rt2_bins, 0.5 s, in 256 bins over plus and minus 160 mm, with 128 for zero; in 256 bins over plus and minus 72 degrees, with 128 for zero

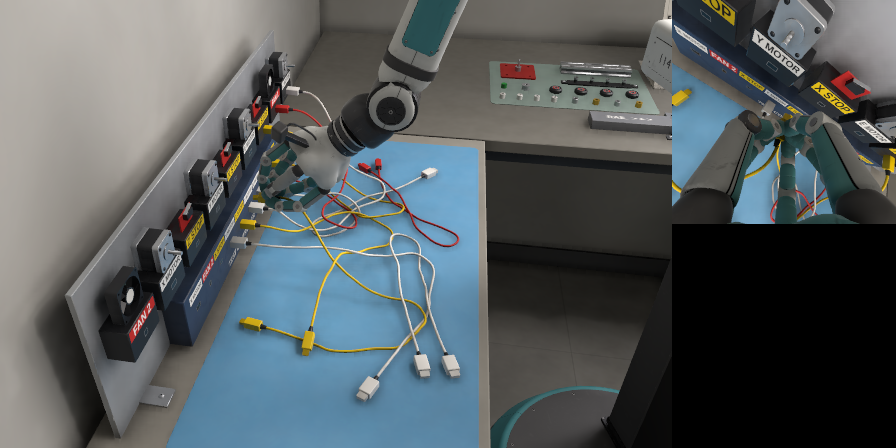R 716 -136 142, 72 -21 -66, -47 -85 -24, 5, tips 0 -8 142, 8 -2 142, 5 8 142, -3 14 144, -11 -9 144. Camera 723 708 688, -10 -80 -59, -99 14 -1

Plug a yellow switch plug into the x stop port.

0 140 99 133 127 125 124 248 128 128 128 128 128 128 128 128 128 128 128 128 128 128 128
